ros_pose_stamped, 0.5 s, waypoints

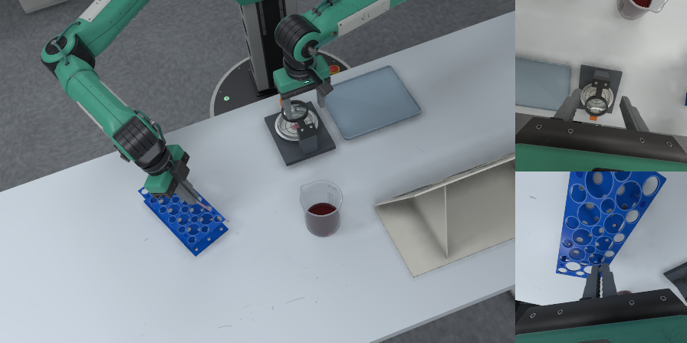R 696 -364 838, 19 31 -93, -86 51 0, 5. L 604 -67 927, -1 1 -100, 10 -100 -1, 66. Camera 1474 -258 1962, -58 4 -82, 24 96 -12
right_pose: {position: {x: 0.6957, y: -0.3636, z: 0.8383}, orientation: {x: -0.484, y: 0.855, z: 0.091, w: 0.163}}
right_gripper: {position: 0.0051}
left_pose: {position: {x: 0.6045, y: -0.0670, z: 0.9270}, orientation: {x: -0.999, y: -0.048, z: 0.003, w: 0.003}}
left_gripper: {position: 0.0659}

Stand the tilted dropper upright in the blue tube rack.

right_pose: {position: {x: 0.7002, y: -0.3600, z: 0.8549}, orientation: {x: -0.525, y: 0.849, z: 0.035, w: 0.056}}
right_gripper: {position: 0.0000}
left_pose: {position: {x: 0.6046, y: -0.0671, z: 0.9269}, orientation: {x: -0.999, y: -0.048, z: 0.003, w: 0.003}}
